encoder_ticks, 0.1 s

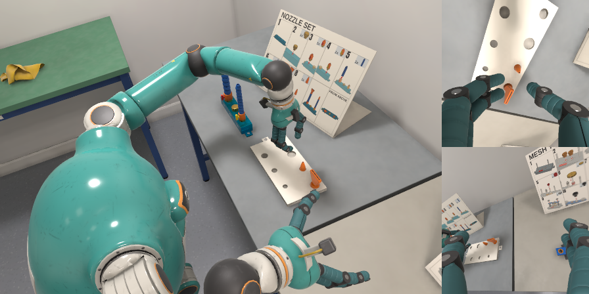R joints 25 79 51 139 -90 89 -26, 388 -320 329, 83 25 -50, 2 -91 -42, 126, tips 0 -75 146, 12 74 147, -12 74 147. L joints 104 47 -62 94 -92 97 91, 521 64 147, 16 -4 -99, 92 37 13, 30, tips 0 25 145, 12 -23 146, -12 -23 146. Torso joints 448. Base. Camera 175 -558 885, 15 68 -72, 92 -36 -14
2332,2950,2627,3628,1025,3056,1755,126,0,-75,146,12,74,147,-12,74,147,3232,2577,1343,3117,1005,3147,3087,30,0,25,145,12,-23,146,-12,-23,146,448,0,0,2048

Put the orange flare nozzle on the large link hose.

2332,2949,2628,3628,1025,3056,1753,126,0,-75,146,12,74,147,-12,74,147,3249,2456,1312,2962,1002,3142,2906,30,0,24,145,12,-23,147,-12,-23,146,448,0,0,2048
